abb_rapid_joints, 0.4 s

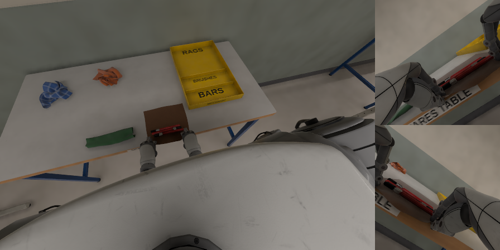R joints 12 33 -95 113 -63 -94 105, 350 -82 809, 59 -1 -81, 81 -6 59, 0, tips 18 46 135, 26 59 136, 7 62 134, -11 44 69. L joints 9 40 -89 115 -65 -80 104, 361 92 810, 58 -8 -81, -81 5 -58, 0, tips 18 -45 135, 27 -56 136, 7 -61 134, -11 -44 70. Torso joints 785. Base. Camera 110 -19 1462, 42 -14 -90, -31 -95 0
T_ROB_R: MoveAbsJ [11.8,33.4,-94.6,113.2,-62.9,-94.4,104.8], vmax, fine, tool0;
T_ROB_R: g_MoveTo 0.0;
T_ROB_R: Set_thumb [17.8,46.4,134.5];
T_ROB_R: Set_index [25.8,58.9,135.6];
T_ROB_R: Set_middle [7.0,62.2,134.2];
T_ROB_R: Set_ring [-10.7,44.1,69.4];
T_ROB_L: MoveAbsJ [9.0,39.5,-89.2,115.2,-65.2,-80.4,103.9], vmax, fine, tool0;
T_ROB_L: g_MoveTo 0.0;
T_ROB_L: Set_thumb [17.6,-45.3,134.9];
T_ROB_L: Set_index [27.4,-56.2,136.4];
T_ROB_L: Set_middle [6.9,-61.5,134.5];
T_ROB_L: Set_ring [-10.8,-43.5,69.7];
Set_torso [784.7];
Set_base [0.0,0.0,0.0];

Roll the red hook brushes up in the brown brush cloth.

T_ROB_R: MoveAbsJ [11.9,33.5,-94.4,113.8,-62.6,-94.5,104.3], vmax, fine, tool0;
T_ROB_R: Set_thumb [18.6,53.4,131.8];
T_ROB_R: Set_index [24.6,54.2,133.8];
T_ROB_R: Set_middle [7.0,62.0,134.0];
T_ROB_R: Set_ring [-10.7,44.0,68.7];
T_ROB_L: MoveAbsJ [9.1,39.6,-89.1,115.6,-64.8,-80.4,103.4], vmax, fine, tool0;
T_ROB_L: Set_thumb [18.4,-53.9,132.2];
T_ROB_L: Set_index [24.7,-48.5,133.9];
T_ROB_L: Set_middle [6.7,-60.2,134.3];
T_ROB_L: Set_ring [-10.8,-43.5,68.5];
Set_base [0.1,0.0,0.0];
